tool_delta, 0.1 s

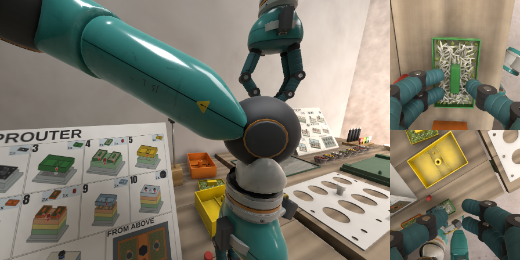R 146 -10 270, 0 100 0, 99 0 -13, 15, tips 0 -16 145, 12 16 146, -12 15 147. L 67 262 134, 1 100 0, 34 0 -94, 23, tips 0 20 145, 12 -20 146, -12 -19 147. Base. Camera 313, 0 20 98, 100 0 0

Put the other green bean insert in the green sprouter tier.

R500500500500500500501t500500500i500500500m500499500 L500500511500500500492t500496500i500504500m500505500 B500500500
